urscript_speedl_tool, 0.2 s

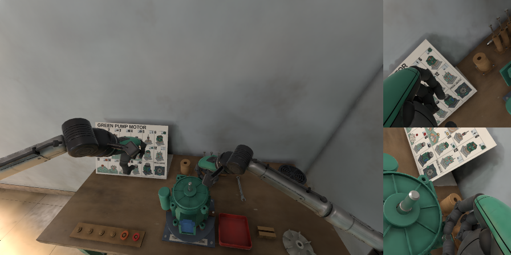R 53 480 336, 0 100 0, -62 0 78, 0, tips 13 37 107, 21 56 109, 7 45 71, -10 41 63, -21 40 57. L -186 374 325, 1 100 1, -26 1 -97, 21, tips 17 -22 106, 17 -72 107, 7 -43 74, -10 -40 66, -21 -39 60. Base. Camera 692, 0 57 82, 100 0 0

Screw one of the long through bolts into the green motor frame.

speedl(in_tool([0.000, 0.000, 0.000, 0.00, 0.00, 0.00]), a=5) # right
rq_move(255) # right
set_thumb([0.008, 0.005, -0.004]) # right
set_index([0.000, 0.000, 0.000]) # right
set_middle([0.000, 0.000, 0.000]) # right
set_ring([0.000, 0.000, 0.000]) # right
set_little([0.000, 0.000, 0.000]) # right
speedl(in_tool([0.000, 0.000, 0.000, 0.00, 0.00, 0.00]), a=5) # left
rq_move(198) # left
set_thumb([0.000, 0.000, 0.000]) # left
set_index([0.000, 0.000, 0.000]) # left
set_middle([0.000, 0.000, 0.000]) # left
set_ring([0.000, 0.000, 0.000]) # left
set_little([0.000, 0.000, 0.000]) # left
set_base([0.000, 0.000, 0.00])
